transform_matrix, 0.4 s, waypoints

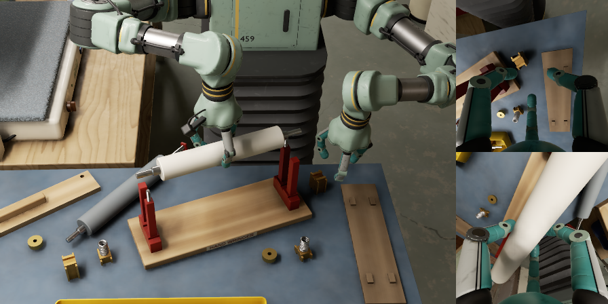R 495 -118 223, -1 1 -100, -93 -36 0, 47, tips 0 -38 147, 22 18 145, -22 18 145. L 431 155 119, -16 -6 -98, -36 93 0, 58, tips 0 37 147, 31 -19 146, -32 -18 146. Base. Camera 1491 -125 1148, -73 2 -68, 2 100 1
right matrix: 0.359 -0.933 -0.006 0.495 -0.933 -0.359 0.011 -0.118 -0.013 0.001 -1.000 0.223; gripper: 0.047; thumb: 0.000 -0.038 0.147; index: 0.022 0.018 0.145; middle: -0.022 0.018 0.145
left matrix: -0.920 -0.359 -0.161 0.431 -0.353 0.934 -0.063 0.155 0.173 -0.001 -0.985 0.119; gripper: 0.058; thumb: 0.000 0.037 0.147; index: 0.031 -0.019 0.146; middle: -0.032 -0.018 0.146
base: 0.000 0.000 0.000

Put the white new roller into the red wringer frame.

right matrix: 0.349 -0.937 -0.003 0.493 -0.937 -0.349 0.014 -0.120 -0.014 -0.002 -1.000 0.125; gripper: 0.033; thumb: 0.000 -0.018 0.141; index: 0.014 0.005 0.140; middle: -0.011 0.003 0.139
left matrix: -0.920 -0.358 -0.160 0.430 -0.353 0.934 -0.062 0.155 0.172 0.000 -0.985 0.120; index: 0.032 -0.019 0.146
